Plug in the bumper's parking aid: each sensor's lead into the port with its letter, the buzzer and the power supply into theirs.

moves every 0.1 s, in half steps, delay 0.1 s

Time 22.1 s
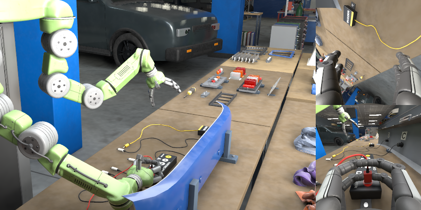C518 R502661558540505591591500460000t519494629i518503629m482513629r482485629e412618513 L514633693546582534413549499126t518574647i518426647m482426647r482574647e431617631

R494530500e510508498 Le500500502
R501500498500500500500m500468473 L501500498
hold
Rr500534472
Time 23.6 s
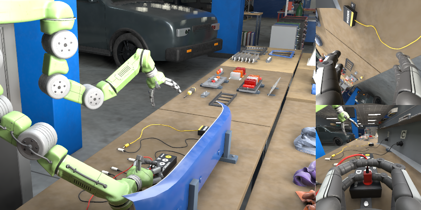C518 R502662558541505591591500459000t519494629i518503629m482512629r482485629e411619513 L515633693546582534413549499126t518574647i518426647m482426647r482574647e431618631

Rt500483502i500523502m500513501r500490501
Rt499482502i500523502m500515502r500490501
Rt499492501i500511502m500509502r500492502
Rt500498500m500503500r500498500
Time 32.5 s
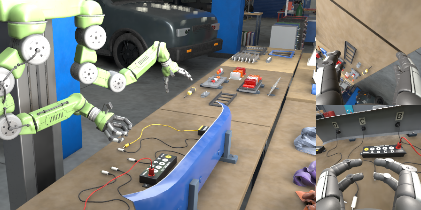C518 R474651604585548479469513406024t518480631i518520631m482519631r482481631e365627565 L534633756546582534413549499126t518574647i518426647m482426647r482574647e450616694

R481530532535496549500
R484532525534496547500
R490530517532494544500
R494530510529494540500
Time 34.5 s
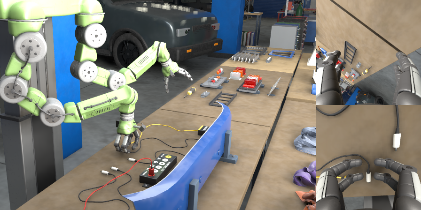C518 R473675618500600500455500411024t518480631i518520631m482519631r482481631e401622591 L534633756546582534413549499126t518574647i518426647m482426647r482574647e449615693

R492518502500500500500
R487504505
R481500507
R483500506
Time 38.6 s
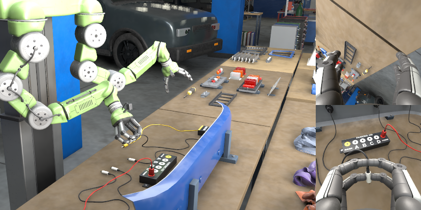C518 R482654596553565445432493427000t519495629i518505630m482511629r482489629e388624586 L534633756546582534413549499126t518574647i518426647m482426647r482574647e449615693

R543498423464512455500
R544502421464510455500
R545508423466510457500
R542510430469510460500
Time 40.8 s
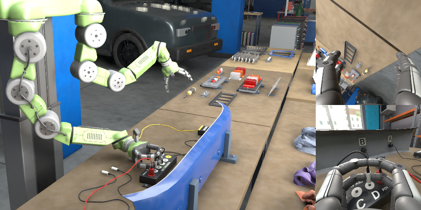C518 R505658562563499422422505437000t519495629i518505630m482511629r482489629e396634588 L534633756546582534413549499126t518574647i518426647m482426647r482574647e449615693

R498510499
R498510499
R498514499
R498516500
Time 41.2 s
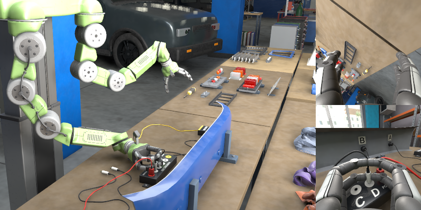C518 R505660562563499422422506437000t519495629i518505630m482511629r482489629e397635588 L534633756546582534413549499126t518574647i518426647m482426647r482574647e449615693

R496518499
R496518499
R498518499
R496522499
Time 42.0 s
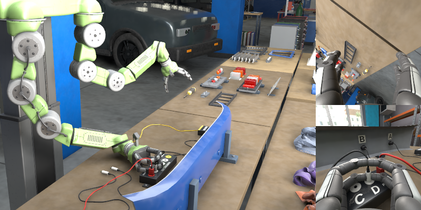C518 R505662562563499422423506437000t519495629i518505630m482511629r482489629e398635589 L533633756546582534413549499126t518574647i518426647m482426647r482574647e449615693

R498502500
hold
hold
R498500499
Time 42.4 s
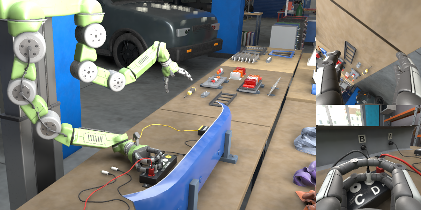C518 R505662562563499422422505437000t519495629i518505630m482511629r482490629e397635589 L534633756546582534413549499126t518574647i518426647m482426647r482574647e449615693

hold
hold
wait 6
Rt499515486i500474477m500474480r500526480
Rt500500496i500494493m500490494r500509494
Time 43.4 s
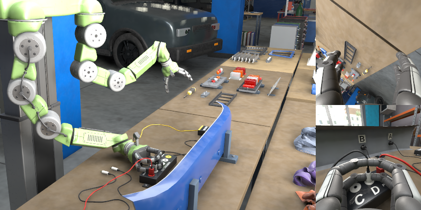C518 R505662562563499422422505437000t519495629i518505630m482511629r482490629e397635589 L534633756546582534413549499126t518574647i518426647m482426647r482574647e449615693

Rt500488501i500512500m500506501r500493501
Rt500486502i500516501m500509502r500490502
Rt500486502i500517502m500510502r500490502
Rt500494500i500509501m500507501
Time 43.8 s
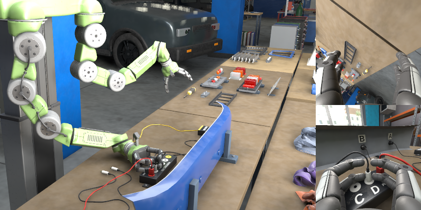C518 R505662562563499422422505437017t519483631i518515630m482517630r482483630e397635589 L534633756546582534413549499126t518574647i518426647m482426647r482574647e449615693

Rt500499500i500502500m500502500r500498500
Rt500502500i500499500r500501500
hold
R498498499
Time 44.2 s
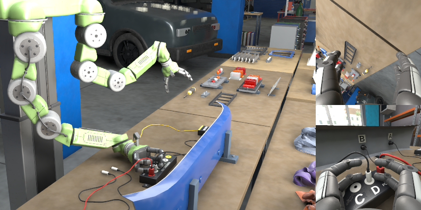C518 R505662562563499422422505437025t519480631i518520630m482520630r482480631e397635589 L534633756546582534413549499126t518574647i518426647m482426647r482574647e449615693

R498498499
hold
R496498501
R486498512500500502500m500500501
R476496527503500503500
R468492537508496508500m500499500
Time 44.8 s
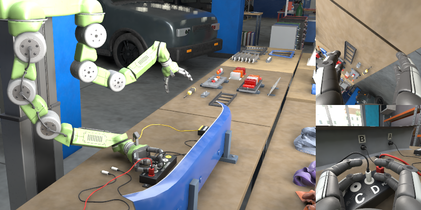C518 R505661562563499422422505437024t519480631i518520630m482520630r482480631e396635589 L534633756546582534413549499126t518574647i518426647m482426647r482574647e449615693

R467488539511494512500
R467488539517490518500
R467488539523486527500
R467488541527482532500
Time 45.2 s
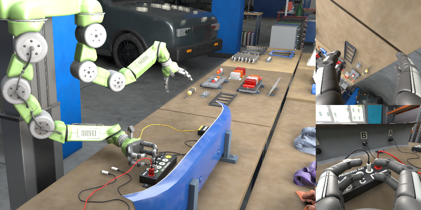C518 R498660571566512425425503434024t519481631i518520630m482519631r482480631e389633586 L534633756546582534413549499126t518574647i518426647m482426647r482574647e449615693

R466488544532478535500
R468488543534476537500
R469490541534476537500
R472494536534476537500
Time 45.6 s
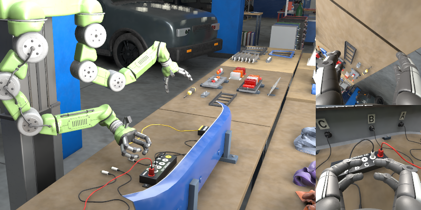C518 R491659581569544442435501424024t519481631i518520630m482519631r482480631e380629582 L534633756546582534413549499126t518574647i518426647m482426647r482574647e449615693

R475498533534474537500
R480504528534474537500
R483508523535474534500
R487514516534474531500
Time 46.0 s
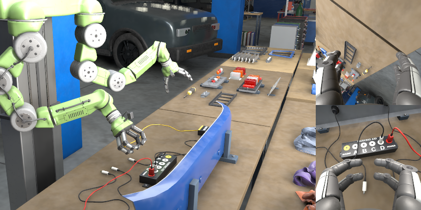C518 R486659589561573469450505414024t519481631i518520630m482519631r482480631e376624581 L534633756546582534413549499126t518574647i518426647m482426647r482574647e449615693

R490518511532476527500
R495518505526478522500
R496516501521482517500
R498510499513490511500
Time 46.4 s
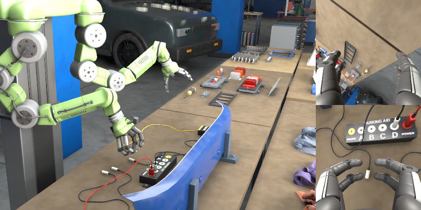C518 R484663593548588497463517408024t519481631i518520630m482519631r482480631e379622584 L534633756546582534413549499126t518574647i518426647m482426647r482574647e449615693

hold
hold
hold
R499510502500506510500
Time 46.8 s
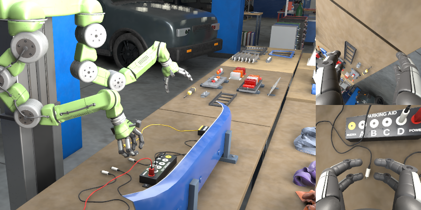C518 R484665593544590504467520408024t519481631i518520630m482519631r482480631e381622585 L534633756546582534413549499126t518574647i518426647m482426647r482574647e449615693

R499518504501512522500
R500520506501514531500
R500522506501516535500
R501522504501518535500
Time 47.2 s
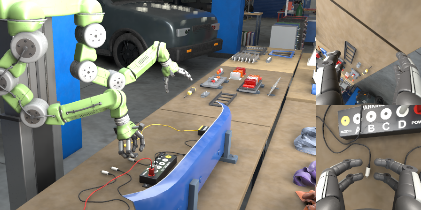C518 R483668594531595502458516411024t519481631i518520630m482519631r482480631e388621585 L534633756546582534413549499126t518574647i518426647m482426647r482574647e449615693

R500522502500518533500
R500520502501514531500
R500520502501512527500
R498524500500508515500
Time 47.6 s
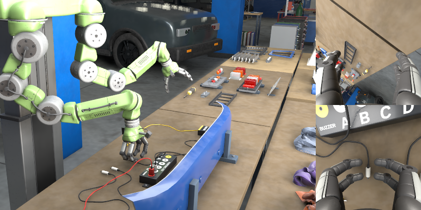C518 R484673595507600500445504417024t519481631i518520630m482519631r482480631e403618587 L534633756546582534413549499126t518574647i518426647m482426647r482574647e449615693

R496528499
R496520499
hold
hold
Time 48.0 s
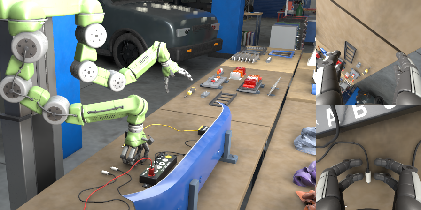C518 R483678595500600500442500419024t519481631i518520630m482519631r482481631e406619587 L534633756546582534413549499126t518574647i518426647m482426647r482574647e449615693

Rt500502500i500497500m500497500r500503500
Rt500505500i500495500m500495500r500505500
hold
Rt500504500i500495500m500495500r500505500
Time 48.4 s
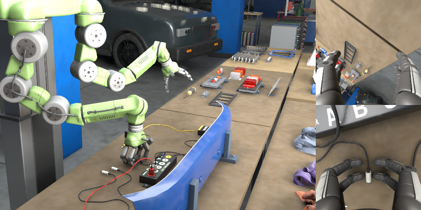C518 R483678595500600500442500419020t519482631i518518630m482517630r482483630e406619587 L534633756546582534413549499126t518574647i518426647m482426647r482574647e449615693

Rt500503500i500495500m500495500r500505500
Ri500495500m500495500r500505500
Rt500503500i500495500m500501500r500499500
Rt500504500i500495500m500501500r500499500
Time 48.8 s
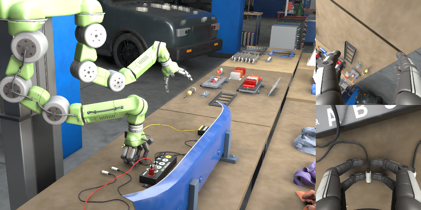C518 R483678595500600500442500419009t519487631i518512630m482513631r482487631e406619587 L534633756546582534413549499126t518574647i518426647m482426647r482574647e449615693

Rt500504500i500495500
Rt500504500i500495500
Rt500504500i500495500
Rt500504500i500495500
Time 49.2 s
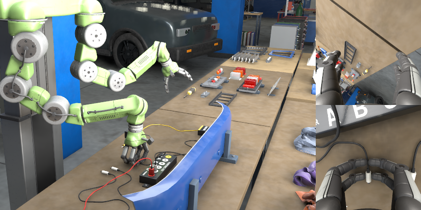C518 R483678595500600500442500419000t519491631i518507631m482514630r482486631e406619587 L534633756546582534413549499126t518574647i518426647m482426647r482574647e449615693

Rt500504500i500494500
Rt500505496i500492495m500492496r500508496
Rt500514489i500478483m500478486r500522486
Rt500522479i500468468m500468473r500532473
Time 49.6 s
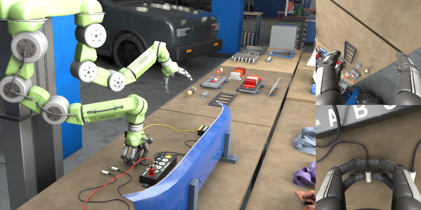C518 R483678595501600500442500419000t519492632i518506632m482513630r482487630e406619587 L534633756546582534413549499126t518574647i518426647m482426647r482574647e449615693

Rt500523479i500467466m500468472r500533471
hold
Rt499522481i500468469r500532473
hold
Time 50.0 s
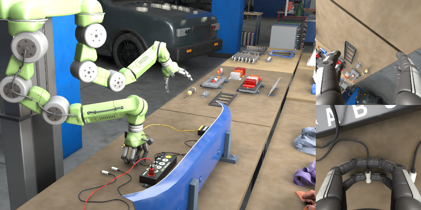C518 R483679595500600500442500419000t519494629i518504629m482510629r482489629e406619587 L534633756546582534413549499126t518574647i518426647m482426647r482574647e449615693

hold
Rt500521482
R498490499t500522481i500468468
R498472499497500497500m500468473r500532473
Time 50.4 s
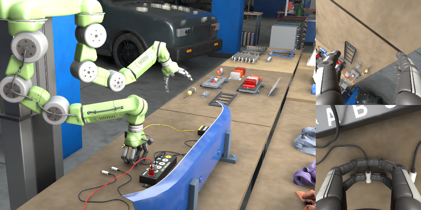C518 R483678595500600500442500419000t518495630i518504630m482510629r482489629e406619587 L534633756546582534413549499126t518574647i518426647m482426647r482574647e449615693

R500456498489502490500
R500448498479506481500
R501446498470510472500
R503446497463510466500
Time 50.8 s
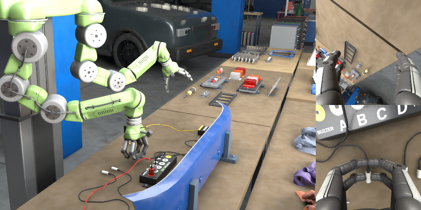C518 R484670594508599492440498420000t518494630i518504630m482510629r482489629e403618588 L534633756546582534413549499126t518574647i518426647m482426647r482574647e449615693

R509448494459510461500
R512456489459510459500
R516464483458512457500
R520470481456510457500
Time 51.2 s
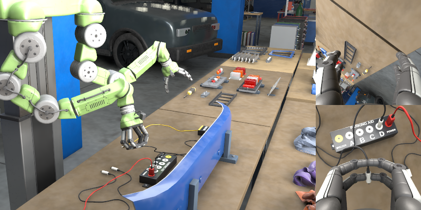C518 R487659592532587463433494426000t518494630i518504630m482510629r482489629e395619589 L534633756546582534413549499126t518574647i518426647m482426647r482574647e449615693

R523478478458510457500
R526486473458508455500
R529492468458508455500
R532498465458506455500
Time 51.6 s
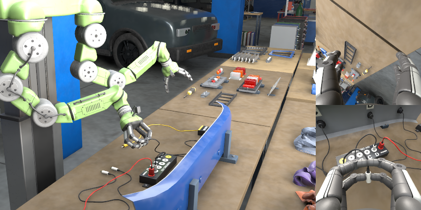C518 R493654587552558437426494433000t518494630i518504630m482510629r482489629e393623589 L534633756546582534413549499126t518574647i518426647m482426647r482574647e449615693

R534504463460506454500
R533510461463504458500
R533512461468502463500
R531512461476500471500
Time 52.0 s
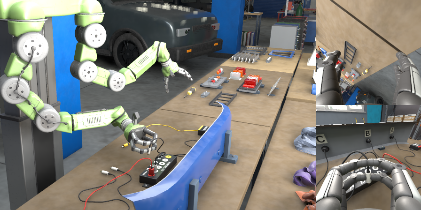C518 R501653579561519423422500438000t518494630i518504630m482510629r482489629e395629590 L534633756546582534413549499126t518574647i518426647m482426647r482574647e449615693

R528512462483500482500
R524510463492500492500t501522480
R517508471
R508504484
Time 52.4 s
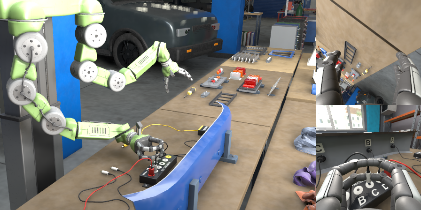C518 R507655572563500422422503438000t518494630i518504630m482510629r482489629e401631591 L534633756546582534413549499126t518574647i518426647m482426647r482574647e449615693

hold
hold
hold
hold
hold
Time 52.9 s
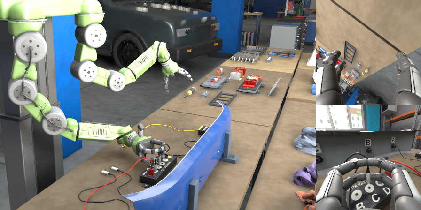C518 R509656569563499422422503437000t519494630i518504630m482510629r482489629e402631591 L534633756546582534413549499126t518574647i518426647m482426647r482574647e449615693

R496502499
R496504499
R496508501498502499500
R496508501
R498510500
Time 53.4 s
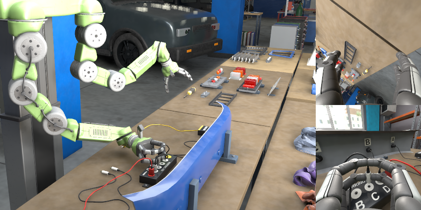C518 R508657569562498422422503438000t519494630i518504630m482510629r482489629e402632591 L534633756546582534413549499126t518574647i518426647m482426647r482574647e449615693

R498510499
R498510499
R498510499
R498510499
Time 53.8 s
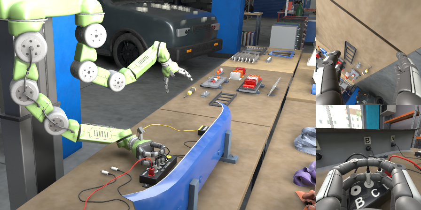C518 R508659569562498421422503438000t519494630i518504630m482510629r482489629e403632592 L534633756546582534413549499126t518574647i518426647m482426647r482574647e449615693

R498512499
R496514499
R496516499
R496520499
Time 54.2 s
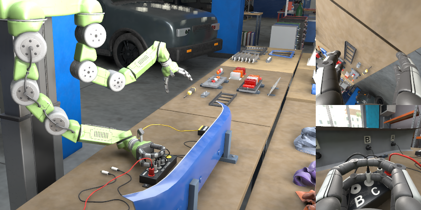C518 R508661569562498422422503438000t519494630i518504630m482511629r482489629e404632592 L534633756546582534413549499126t518574647i518426647m482426647r482574647e449615693

R498520499
R496522499
R496526499
R501502498500500500500r500532472
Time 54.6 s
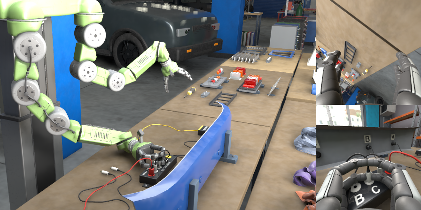C518 R509662570562497422422504438000t519494630i518504630m482511629r482490629e405632592 L533633756546582534413549499126t518574647i518426647m482426647r482574647e449615693

R498500499500500502500m500467472
hold
hold
hold
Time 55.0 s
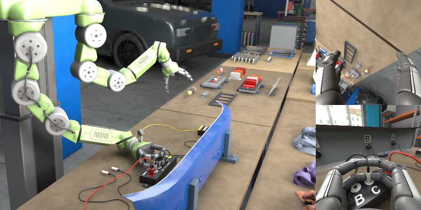C518 R509662569562498422422503438000t519494630i518504630m482511629r482490629e404632592 L534633756546582534413549499126t518574647i518426647m482426647r482574647e449615693

hold
hold
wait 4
R498500499
hold
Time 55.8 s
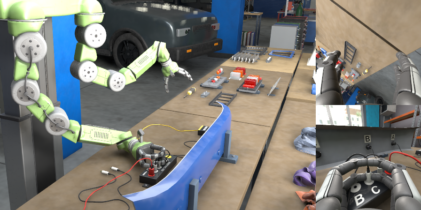C518 R509661569562498422422503438000t519494630i518504630m482511629r482490629e404632592 L534633756546582534413549499126t518574647i518426647m482426647r482574647e449615693

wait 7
Rt499521482i500469470m500469474r500531474
Rt499512489i500480482m500478484r500522484
Rt499496498i500501496m500496497r500503497
Rt500487500i500514500m500508501r500492501
Rt500487501i500516500m500510501r500490501
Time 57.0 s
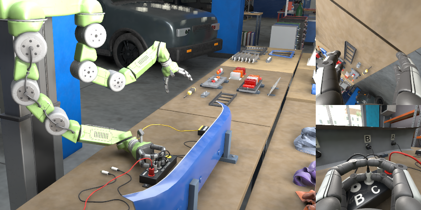C518 R509661570562498422422503438000t518491629i518506629m482512629r482488629e404632592 L534633756546582534413549499126t518574647i518426647m482426647r482574647e449615693

Rt500489502i500515502m500510502r500490502
Rt500496501i500506501m500505501r500492501
Ri500501501m500501501r500495501
Rt500501500m500499500
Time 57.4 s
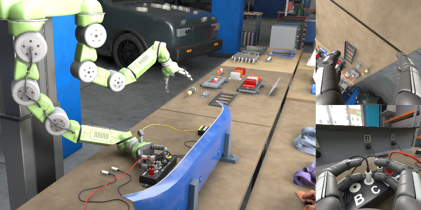C518 R509662569562498422422503438026t518479631i518520630m482521631r482478631e404632592 L534633756546582534413549499126t518574647i518426647m482426647r482574647e449615693

hold
Rr500500501
R498498499r500501500
Rr500502500
R493498504r500502500
R479496516503500503500r500502500
R463494526506498507500r500502500
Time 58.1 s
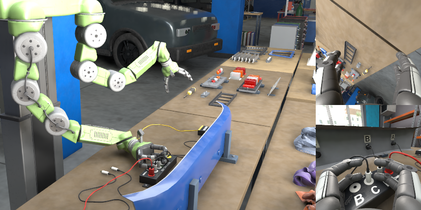C518 R508661570562498422422503438024t518480630i518520631m482520631r482479631e404632592 L534633756546582534413549499126t518574647i518426647m482426647r482574647e449615693

R455490526511496512500
R449488519517492518500
R443486512525490527500
R435486506531486533500
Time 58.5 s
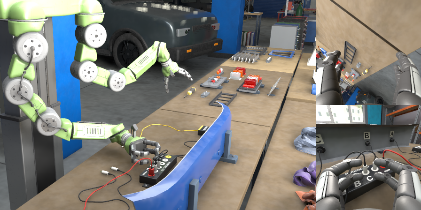C518 R500660575564510424424501436024t518480630i518520631m482520631r482480631e394631589 L534633756546582534413549499126t518574647i518426647m482426647r482574647e449615693

R430486499534484539500
R428486493537482540500
R429490489539480540500
R432496484539480540500e427474489
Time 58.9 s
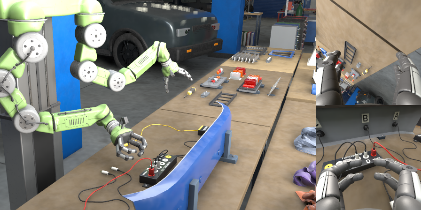C518 R486659576565546439432499427024t518480630i518520631m482520631r482480631e376625580 L534633756546582534413549499126t518574647i518426647m482426647r482574647e449615693

R437502481539480540500
R446508483540478537500
R459514485539478533500
R472520486536478528500
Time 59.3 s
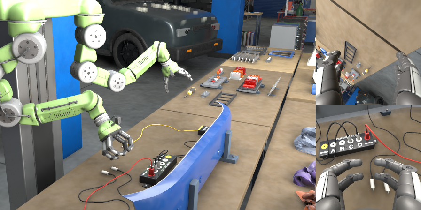C518 R472660573555577466444504417024t518480630i518520631m482520631r482480631e362619581 L534633756546582534413549499126t518574647i518426647m482426647r482574647e450616694

R484522492530480521500
R493518496522484515500
R497510497512492507500
hold
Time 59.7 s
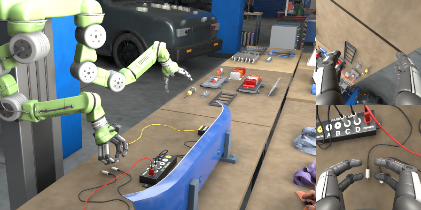C518 R468664572544589492455514412024t518480630i518520631m482520631r482480631e365617589 L534633756546582534413549499126t518574647i518426647m482426647r482574647e449616694

hold
R506510499503500512500
R514520499504502524500e565518488 Le500498500
R520524497504502532500
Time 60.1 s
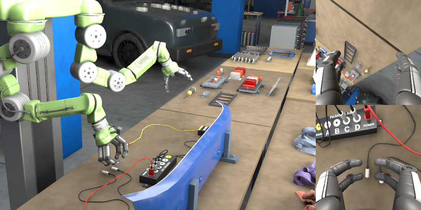C518 R468665572541591495455515412024t518480630i518520631m482520631r482480631e368617589 L534633756546582534413549499126t518574647i518426647m482426647r482574647e449616694

R518524498504502534500
R516522498506502533500
R510522500506502533500
R506520500505502530500
